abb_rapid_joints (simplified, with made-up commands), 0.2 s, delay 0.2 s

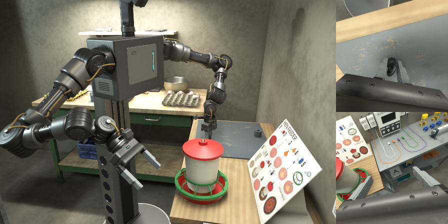R joints -11 55 11 134 -53 -41 -92, 460 -395 248, 78 12 -62, 16 -99 0, 110. L joints 71 48 -122 114 -50 -29 146, 345 327 27, 0 0 -100, 5 100 0, 25. Torso joints 918. Base. Camera 882 -897 713, -52 77 -36, 83 56 -1
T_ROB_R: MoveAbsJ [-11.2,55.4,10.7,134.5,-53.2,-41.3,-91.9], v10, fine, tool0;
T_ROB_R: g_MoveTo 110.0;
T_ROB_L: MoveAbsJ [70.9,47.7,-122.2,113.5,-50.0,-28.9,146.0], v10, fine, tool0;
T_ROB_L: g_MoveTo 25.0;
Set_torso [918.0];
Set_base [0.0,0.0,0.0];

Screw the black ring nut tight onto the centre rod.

T_ROB_R: MoveAbsJ [-11.2,55.2,10.7,134.0,-53.1,-41.1,-92.3], v10, fine, tool0;
T_ROB_L: MoveAbsJ [80.0,42.8,-121.4,122.2,-60.3,-25.9,159.0], v300, fine, tool0;
T_ROB_L: g_MoveTo 16.8;
